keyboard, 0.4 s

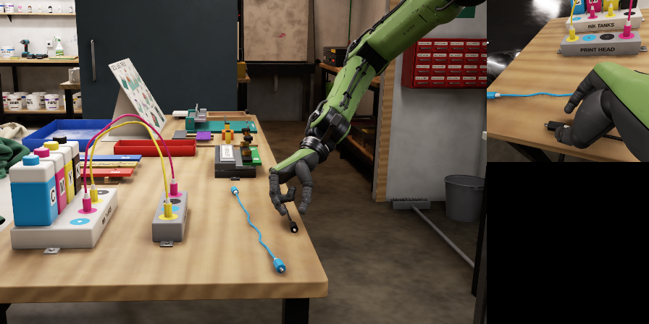R 100 350 1014, 6 75 -66, -100 7 -2, 12, tips 15 28 124, 15 66 125, 6 44 74, -10 40 66. Base. Camera 388, 0 24 97, 100 -1 0

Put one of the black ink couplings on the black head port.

> d1 f19 s9 i2 q1 j4 x7 thumb 1 2 0 index 1 -1 0
